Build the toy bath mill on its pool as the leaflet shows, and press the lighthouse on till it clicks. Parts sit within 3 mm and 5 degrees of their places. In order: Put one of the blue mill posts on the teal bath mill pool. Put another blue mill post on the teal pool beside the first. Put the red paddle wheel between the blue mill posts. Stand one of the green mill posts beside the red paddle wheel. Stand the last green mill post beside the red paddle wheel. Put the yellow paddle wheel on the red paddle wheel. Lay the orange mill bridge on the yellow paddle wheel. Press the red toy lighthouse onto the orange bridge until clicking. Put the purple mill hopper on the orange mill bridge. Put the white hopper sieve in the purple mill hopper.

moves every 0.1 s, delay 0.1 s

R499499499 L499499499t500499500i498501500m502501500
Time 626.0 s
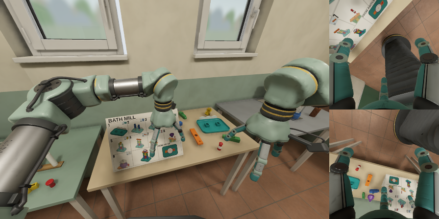C530 R567576310500600500400500497142t500418647i571541647m429541647e625545283 L495584334500600500600500503142t500582647i571459647m429459647e427531315 E499530

Lt500498500i495503501m505503501
Lt500491503i482510506m518510506
Lt500490503i482510505m518510505
Lt500490503i482510504m518510504
Lt500494501i482511502m518511502
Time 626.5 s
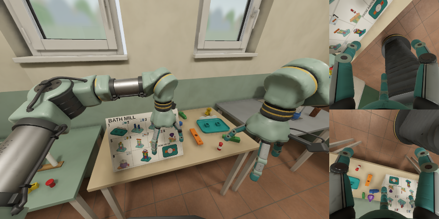C530 R567576310500600500400500497142t500418647i571541647m429541647e625545283 L495584334500600500600500503114t500572649i553469652m447469652e427531315 E499530

Lt500495501i482511501m518511501
Lt500495500i482510500m518510500
Lt500494500i482510498m518510498
Lt500494499i483510497m518510497
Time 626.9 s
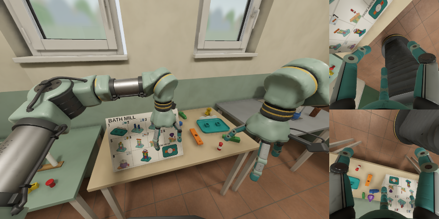C530 R567576310500600500400500497142t500418647i571541647m429541647e625545283 L495584334500600500600500503082t500566650i535480652m465480652e427531315 E499530

Lt500492499i484510496m516510496
Lt500490498i487508495m513507495
Lt500489498
Lt500489498i496502498m504502498
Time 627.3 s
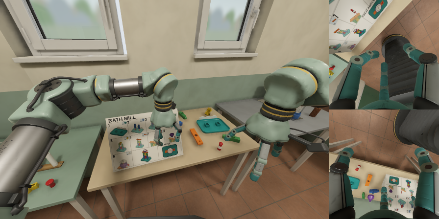C530 R567576310500600500400500497142t500418647i571541647m429541647e625545283 L495584334500600500600500503047t500556649i517490648m483490648e427531315 E499530

Lt500493498
hold
L499498498
L498498497
hold
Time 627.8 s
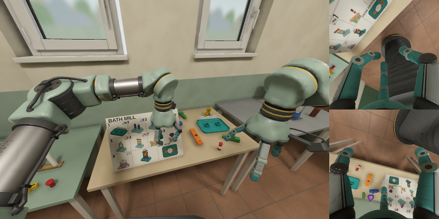C530 R567576310500600500400500497142t500418647i571541647m429541647e625545283 L495584334500600500600500503038t500547646i515491647m485491647e427531315 E499530

L498498498
hold
hold
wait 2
B503497499
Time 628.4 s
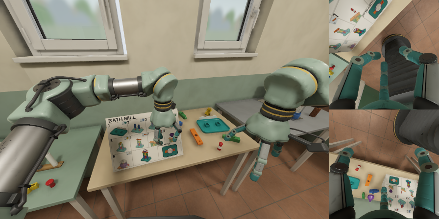C530 R567576310500600500400500497142t500418647i571541647m429541647e625545283 L495584334500600500600500503038t500547646i515491647m485491647e427530315 E499530

B507491498
B513484496
B518478495
R503500501 B523473493
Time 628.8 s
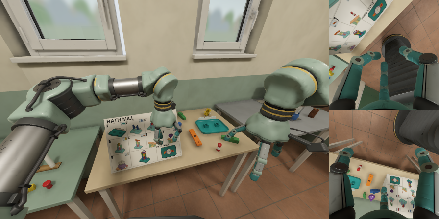C530 R567576310500600500400500497142t500418647i571541647m429541647e628545285 L495584334500600500600500503038t500547646i515491647m485491647e430531318 E499530

B527468492
B530463490
B534458489
B537454489
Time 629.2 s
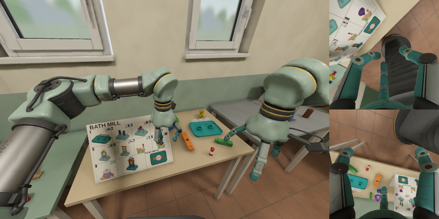C530 R567576310500600500400500497142t500418647i571541647m429541647e626545284 L495584334500600499600500503038t500547646i515491647m485491647e428531315 E499530

B540450488
B542447487
B545446486
B546444486
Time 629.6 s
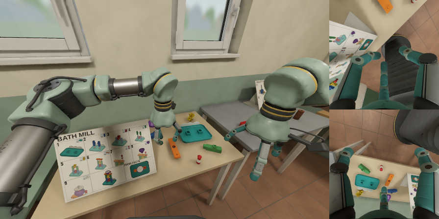C530 R567576310500600500400500497142t500418647i571541647m429541647e626545284 L495584334500600500600500503038t500547646i515491647m485491647e428531315 E499530

B546443486
B546443486
B546444486
B545445486
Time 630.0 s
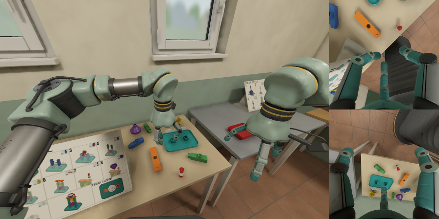C530 R567576310500600500400500497142t500418647i571541647m429541647e625545283 L495584333500600499600500503038t500547646i515491647m485491647e427530315 E499530

B543447486
B541450487
B538453488
B535457489
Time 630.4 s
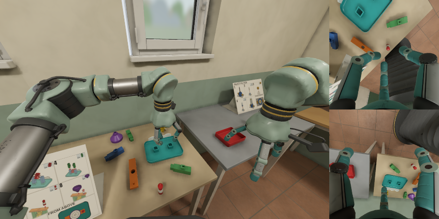C530 R566576309500600500400500497142t500418647i571541647m429541647e625545283 L495584333500600499600500503038t500547646i515491647m485491647e426530314 E499530

B532461490
B528466492
B524471493
B519476494
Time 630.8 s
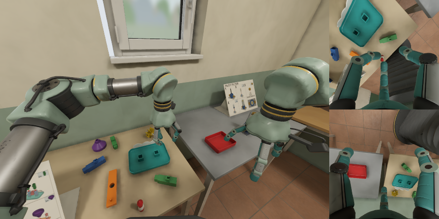C530 R566576309500600500400500497142t500418647i571541647m429541647e624545283 L494584333500600499600500503038t500547646i515491647m485491647e426530314 E499530

B514482495
B509489497
B504495499
hold
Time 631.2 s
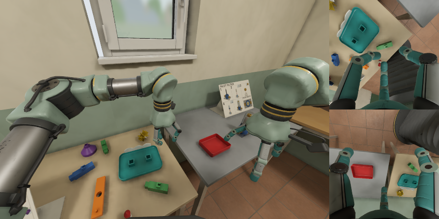C530 R566576309500600500400500497142t500418647i571541647m429541647e624545283 L494584333500600499600500503038t500547646i515491647m485491647e425530314 E499530

hold
hold
hold
hold
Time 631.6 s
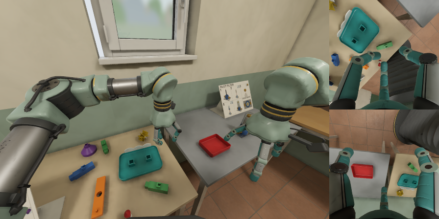C530 R567576310500600500400500497142t500418647i571541647m429541647e625545284 L495584334500600500600500503038t500547646i515491647m485491647e427530315 E499530

hold
hold
hold
hold
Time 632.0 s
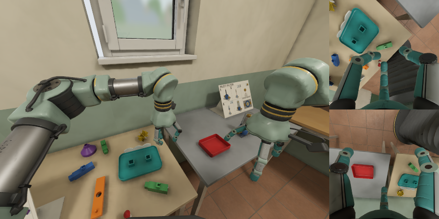C530 R567576310500600500400500497142t500418647i571541647m429541647e625545283 L495584334500600499600500503038t500547646i515491647m485491647e427530315 E499530

hold
hold
E506500
E527500
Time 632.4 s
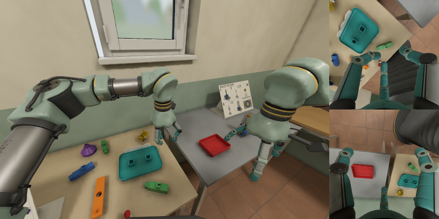C530 R567576310500600500400500497142t500418647i571541647m429541647e625545283 L495584334500600500600500503038t500547646i515491647m485491647e427530315 E499530

E558500
E586500
E599500
E589500
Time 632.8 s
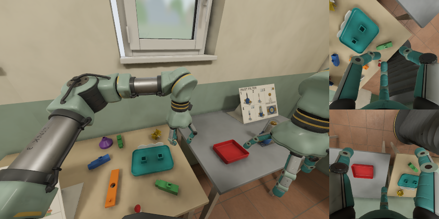C530 R581576295500600500401500516142t500418647i571541647m429541647e633545258 L515584332500600500599500484038t500547646i515491647m485491647e445530326 E509530

E561500
hold
hold
hold
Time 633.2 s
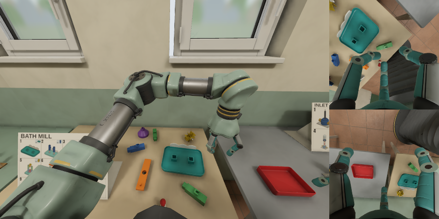C530 R598576266500600500411500546142t500418647i571541647m429541647e636545215 L546584321500600500589500454038t500547646i515491647m485491647e478530338 E528530

hold
hold
hold
L493502503
L488505508
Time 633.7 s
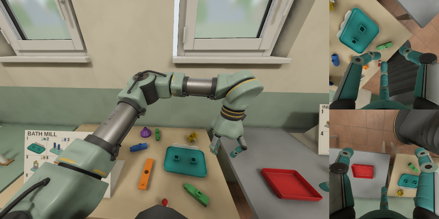C530 R598576265500600500411500546142t500418647i571541647m429541647e636545213 L547584321500600500589500454038t500547646i515491647m485491647e478531338 E528530

L478511516
L470516523
L462521529
L458523533
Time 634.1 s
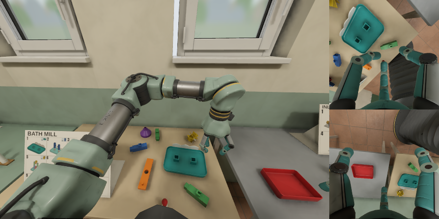C530 R598576265500600500411500546142t500418647i571541647m429541647e636545214 L539589327500600500589500454038t500547646i515491647m485491647e472533341 E528530

L455525534
L455525535
L455525534499502501500
L456525535499504503500
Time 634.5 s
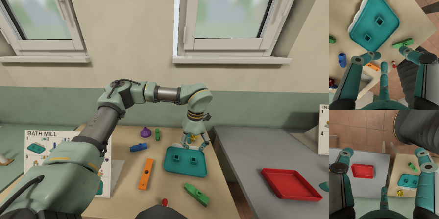C530 R598576265500600500411500546142t500418647i571541647m429541647e636545213 L522600342500600499588500453038t500547646i515491647m485491647e451540345 E528530

L456525535498508506500
L457525536496512508500
L457526535495516510500
L457526535494518512500
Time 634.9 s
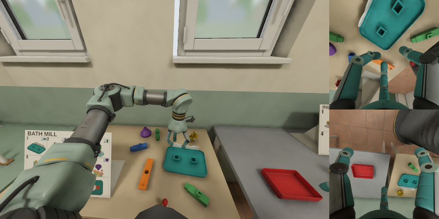C530 R598576265500600500411500547142t500418647i571541647m429541647e636545213 L508608353492600496583504444038t500547646i515491647m485491647e443543346 E528530

L457525535493519513500
L457525535492520513500
L457525535491520513500
L457525535491520513500
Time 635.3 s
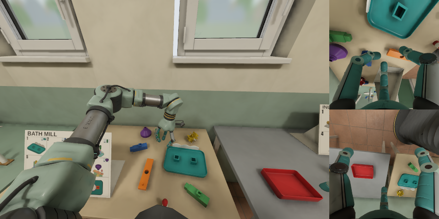C530 R598576265500600500411500547142t500418647i571541647m429541647e636545213 L491618366475596490566509425038t500547646i515491647m485491647e442544346 E528530

L457525535490519512500
L457526535489519511500
L458526532489517511500
L461526528490516510500
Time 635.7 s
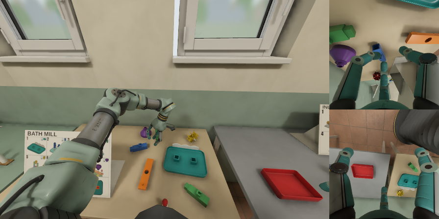C530 R598576265500600500411500546142t500418647i571541647m429541647e636545213 L475628379458590485545506411038t500547646i515491647m485491647e447548346 E528530

L467525521492513508500
L473522514494509506500
L481516506497505503500
L488511501
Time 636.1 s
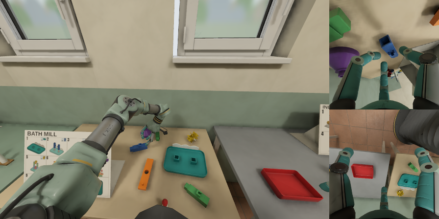C530 R598576265500600500411500546142t500418647i571541647m429541647e636545213 L463637387447583483531500405038t500547646i515491647m485491647e453556347 E528530

L494506498
hold
hold
hold
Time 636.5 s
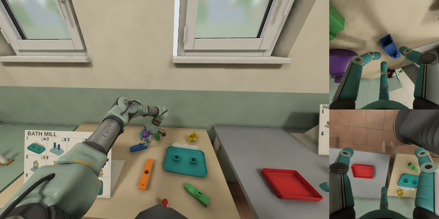C530 R598576265500600500411500547142t500418647i571541647m429541647e636545213 L461640387447583484530500405038t500547646i515491647m485491647e453558347 E528530

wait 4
L500498498
hold
hold
hold
L497501498
L496503498
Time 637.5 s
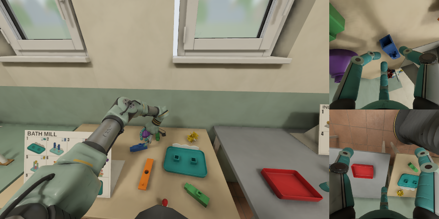C530 R598576265500600500411500546142t500418647i571541647m429541647e636545213 L461640387447583484530500405038t500547646i515491647m485491647e453558347 E528530

L493506497
L492508496
L490511495
L490512495
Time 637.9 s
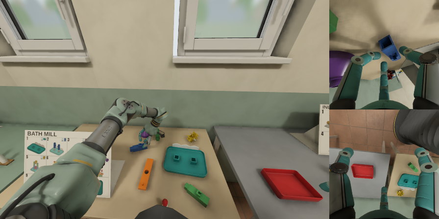C530 R598576265500600500411500546142t500418647i571541647m429541647e636545213 L459643386447583484530500405038t500547646i515491647m485491647e450560347 E528530

L491511496
L492509497
L495506497
L496503497
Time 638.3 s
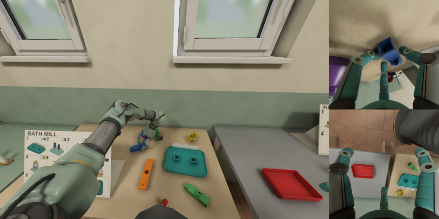C530 R598576265500600500411500546142t500418647i571541647m429541647e636545213 L456647385447583484530500405038t500547646i515491647m485491647e449561347 E528530

L498501498
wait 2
Li503499501
Li504499501
L499499499500501501500i505499502
Li506499502
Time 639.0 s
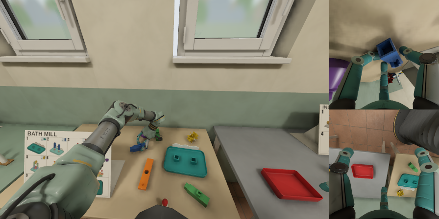C530 R598576265500600500411500546142t500418647i571541647m429541647e636545213 L456647385447583484530500405037t500547646i514492646m485491647e448562347 E528530

Li507498503
Li507498503
Lt500496500i497501500m504502500
Lt500495500i496502500m504503500
Lm504503500
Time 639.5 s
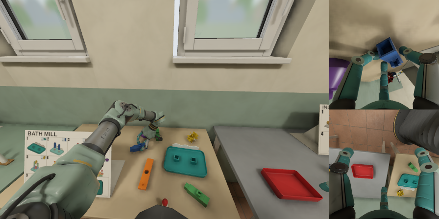C530 R598576265500600500411500546142t500418647i571541647m429541647e636545213 L456647385446583484529500404033t500544646i513492647m487492647e448562347 E528530

Lt500495500i496503500m505503500
Lt500495500i496502500m505503500
Lt500495500i496502500m505503500
Lt500495500i495503500m505503500
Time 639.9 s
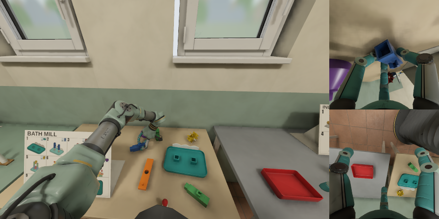C530 R598576265500600500411500546142t500418647i571541647m429541647e636545213 L456647385446583484529500404023t500539647i509494647m492495647e448562347 E528530

Lt500501500i495503500m501501499
Lt500499500i498501499m502502499
Lt500491498i490506493m512507492
Lt500482495i482511485m521512485
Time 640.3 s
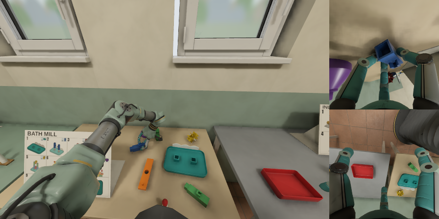C530 R598576265500600500411500546142t500418647i571541647m429541647e636545213 L456647385446583484529500404021t500540647i507496647m493496647e448562347 E528530

Lt500477492i476514480m526515479
hold
Lt500478493i477513482
hold
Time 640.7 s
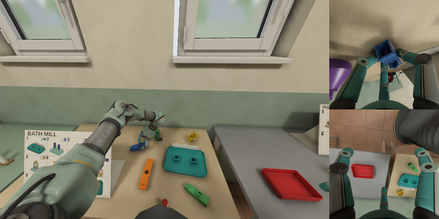C530 R598576265500600500411500546142t500418647i571541647m429541647e636545213 L456647385446583484529500404017t500537646i506497646m495497646e448562347 E528530

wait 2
L499495498
L499490498
L500482498501499500500
L502476498502497500500e497491501
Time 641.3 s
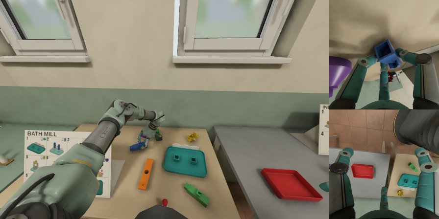C530 R598576265500600500411500546142t500418647i571541647m429541647e636545213 L456646385446583484529500404017t500537646i506497646m495497646e448561347 E528530

L506473496505493502500e496490499
L511474492510488504500e500491500
L519479488516481506500e507492500
L525483486522475508500e513495500
